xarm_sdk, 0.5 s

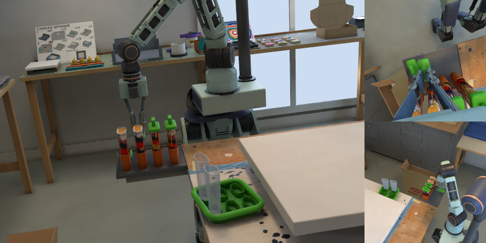R 263 -374 103, 0 -1 -100, 6 100 -1, 11. Base. Camera 1758 -414 632, -94 13 -33, 17 98 -10
arm.set_servo_cartesian([263.1, -374.1, 102.7, -179.6, 0.2, 176.4])
arm.set_gripper_position(69)
base.move(0.0, 0.0, 0.0)

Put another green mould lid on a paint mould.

arm.set_servo_cartesian([288.3, -376.2, 202.1, -179.8, 0.0, 176.4])
arm.set_gripper_position(51)
base.move(-0.2, -0.2, 0.0)
